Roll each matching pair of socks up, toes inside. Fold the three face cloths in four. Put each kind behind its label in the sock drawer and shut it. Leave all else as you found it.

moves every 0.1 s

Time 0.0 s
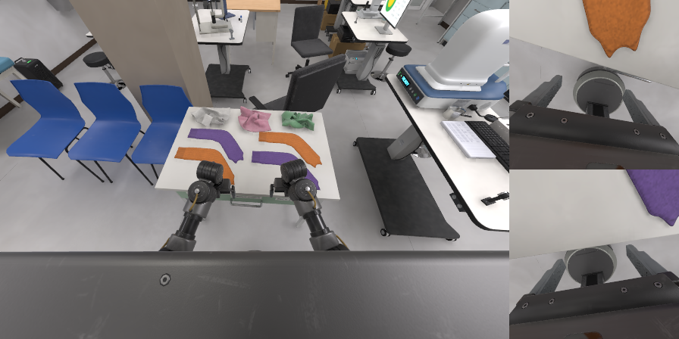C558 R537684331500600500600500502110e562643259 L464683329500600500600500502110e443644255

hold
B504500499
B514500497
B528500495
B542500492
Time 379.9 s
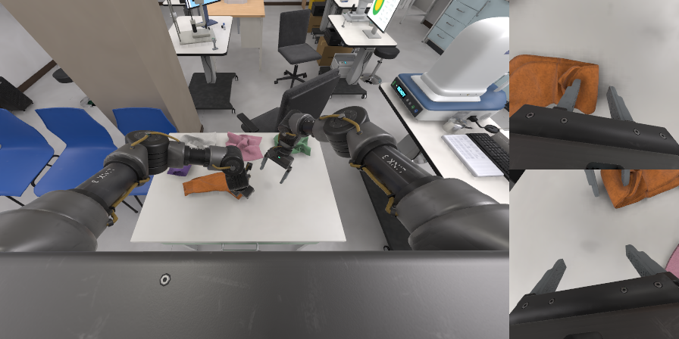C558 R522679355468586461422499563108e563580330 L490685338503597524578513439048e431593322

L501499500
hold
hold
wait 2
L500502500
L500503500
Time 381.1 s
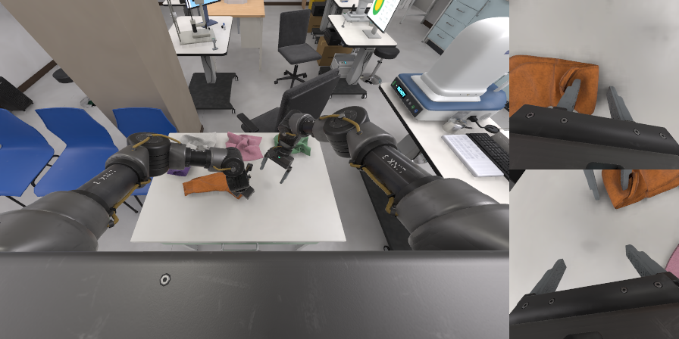C558 R522679355468586461422499563108e563580330 L490688338503597524578513439048e431594322

L500505499
hold
L500500500
hold
hold
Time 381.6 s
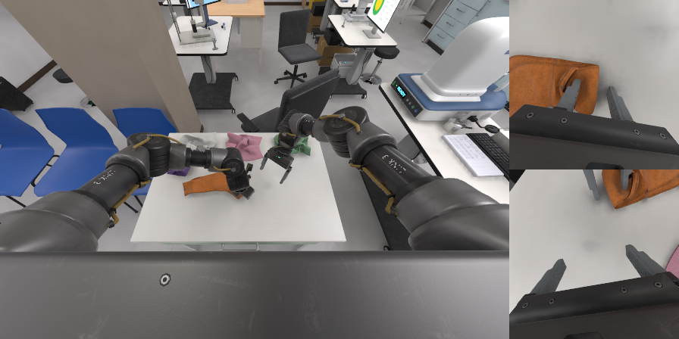C558 R522679355468586461422499563108e563580330 L490688338503597524578513439049e431595322

hold
hold
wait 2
L499501500
L499502500
L498502500500500501495
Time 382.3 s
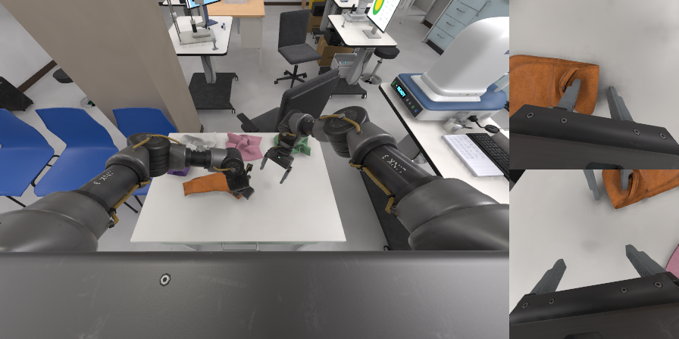C558 R522679355468586461422499563108e563580330 L490688338503597524578513439048e431595322

L497502501501500501500
L496502502501500502489
L496502502502500502500
L497502502502500503494
L496502502502500503500
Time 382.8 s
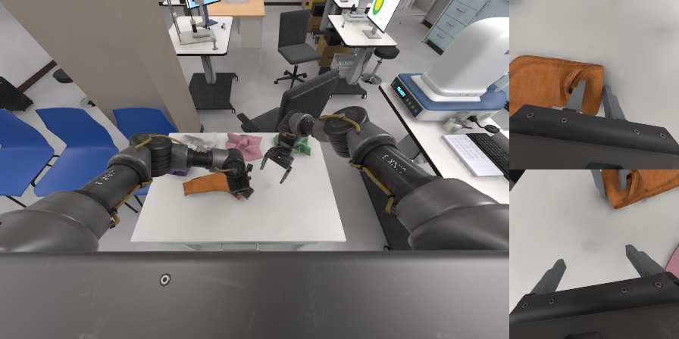C558 R522679355468586461422499563108e563580330 L488688339500596527577517439032e432595322

L496502502502500504494
L495502503503499504500
L497502503504500505494
L496502504505500506500
L496502503505500506495
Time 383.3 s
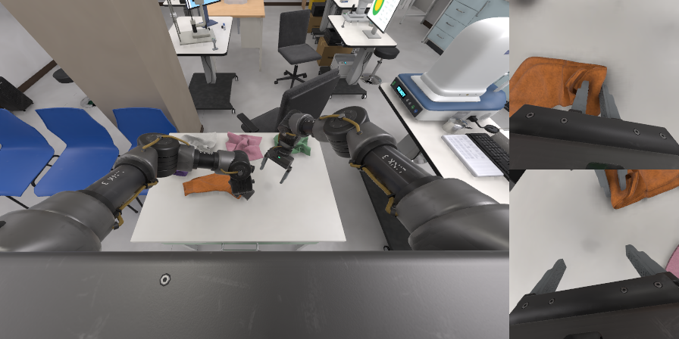C558 R522679355468586461422499563108e563580330 L487688340492594533576528440016e437595322

L495502503505499506500
L496501503505500507492
L495501504506500507492
L497501503505500506500
hold
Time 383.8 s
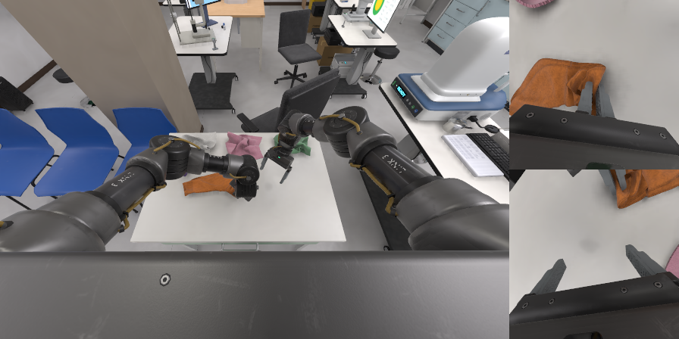C558 R522679355468586461422499563108e563580330 L486688341482590540572540443009e444597321

hold
hold
L499502501
hold
hold
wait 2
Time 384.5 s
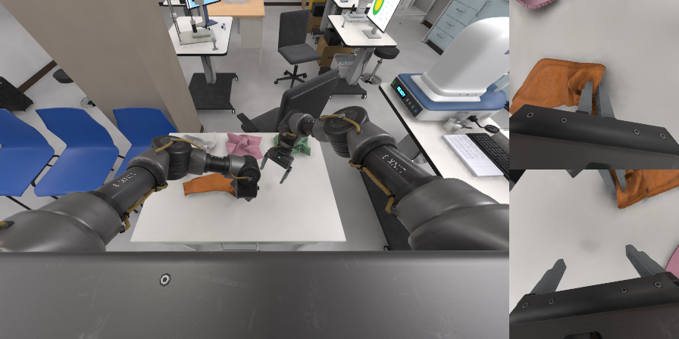C558 R522679355468586461422499563108e563580330 L486688341482590541572540443009e445597321

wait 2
L499499500498500498500
L499497501496500495500
L499493501493500492500
L499490501492500489500
L498489501491500488500
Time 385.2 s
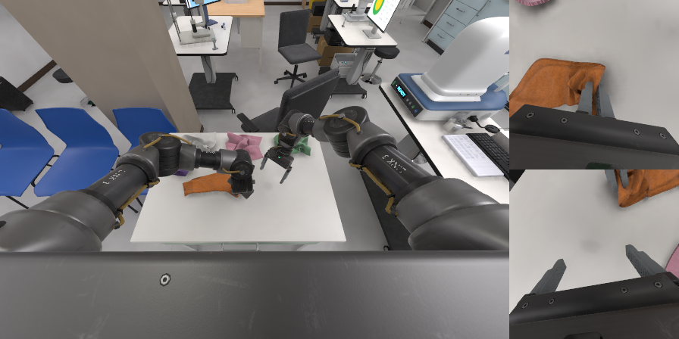C558 R522679355468586461422499563108e563580330 L485686341489593535575531441008e436594322

L498490501490500488500
L498490502490499488500
L498491502491499487500
L496492503492498487500
L495493504492498487500
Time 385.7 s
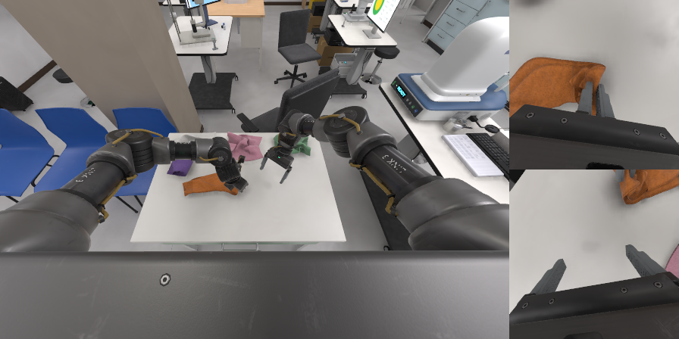C558 R522679355468586461422499563108e563580330 L484681342511598519580503440008e419591322

L493493505492498487500
L493493505492498486500
L492494505492498487500
L492496506492498487500
L492498506492497487500e478499491
